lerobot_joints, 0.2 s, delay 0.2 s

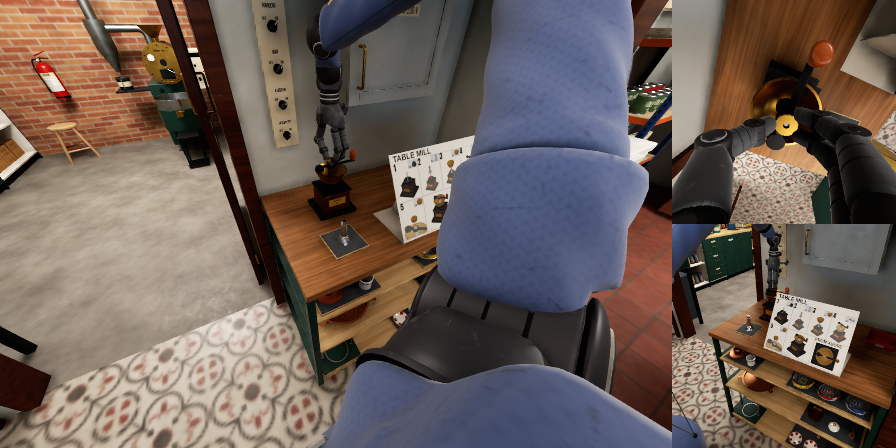R joints -21 139 1 101 -53 39 -55, 681 -624 222, 0 1 -100, -100 1 0, 20, tips 0 -22 176, 15 21 178, -15 21 178. Torso joints 602. Base. Head -46 40. Camera 114 -69 577, 53 -55 -65, -72 -70 0
{"j1.pos": -20.8, "j2.pos": 138.6, "j3.pos": 1.3, "j4.pos": 100.6, "j5.pos": -53.2, "j6.pos": 38.6, "j7.pos": -55.3, "grip.pos": 13, "thumb_x.pos": 0.0, "thumb_y.pos": -21.5, "thumb_z.pos": 176.1, "index_x.pos": 15.2, "index_y.pos": 21.5, "index_z.pos": 178.2, "middle_x.pos": -15.2, "middle_y.pos": 21.4, "middle_z.pos": 178.1, "t1.pos": 602.0, "forward.pos": 0.0, "left.pos": 0.0, "turn_left.pos": 0.0, "pan.pos": -46.0, "tilt.pos": 39.9}

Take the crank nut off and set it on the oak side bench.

{"j1.pos": -20.3, "j2.pos": 143.6, "j3.pos": -4.6, "j4.pos": 101.7, "j5.pos": -44.2, "j6.pos": 40.7, "j7.pos": -98.6, "grip.pos": 4, "thumb_x.pos": 0.0, "thumb_y.pos": -8.5, "thumb_z.pos": 171.3, "index_x.pos": 15.2, "index_y.pos": 9.5, "index_z.pos": 173.3, "middle_x.pos": -15.2, "middle_y.pos": 9.9, "middle_z.pos": 174.0, "t1.pos": 601.9, "forward.pos": -0.1, "left.pos": -0.1, "turn_left.pos": 0.0, "pan.pos": -46.0, "tilt.pos": 39.9}
